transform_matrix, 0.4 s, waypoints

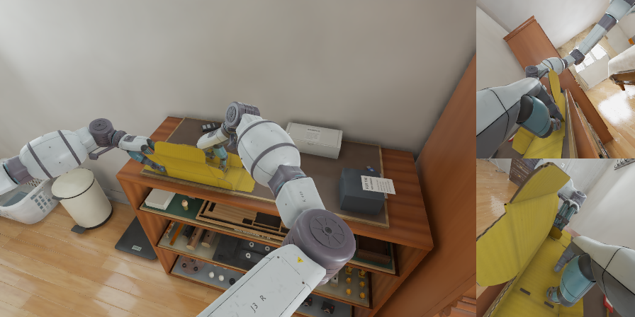R 827 -59 35, 1 0 -100, 1 100 0, 24, tips 21 27 153, 22 88 155, 9 55 93. L 761 119 44, 0 -64 -77, -1 77 -64, 0, tips 21 -49 152, 30 -64 154, 6 -62 153. Base. Camera 193 -401 715, 69 26 -68, 31 -95 -5
right matrix: -1.000 0.007 0.011 0.827 0.007 1.000 0.002 -0.059 -0.011 0.002 -1.000 0.035; gripper: 0.024; thumb: 0.021 0.027 0.153; index: 0.022 0.088 0.155; middle: 0.009 0.055 0.093
left matrix: -1.000 -0.013 -0.001 0.761 -0.009 0.766 -0.643 0.119 0.010 -0.643 -0.766 0.044; gripper: 0.000; thumb: 0.021 -0.049 0.152; index: 0.030 -0.064 0.154; middle: 0.006 -0.062 0.153
base: 0.000 0.000 0.000

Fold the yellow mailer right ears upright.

right matrix: -1.000 0.003 0.005 0.827 0.003 1.000 -0.020 -0.060 -0.005 -0.020 -1.000 0.019; gripper: 0.027; thumb: 0.019 0.027 0.153; index: 0.022 0.095 0.156; middle: 0.008 0.055 0.093
left matrix: -1.000 -0.018 0.005 0.760 -0.017 0.769 -0.639 0.074 0.007 -0.639 -0.769 0.043; thumb: 0.022 -0.051 0.152; index: 0.030 -0.062 0.154; middle: 0.006 -0.063 0.154
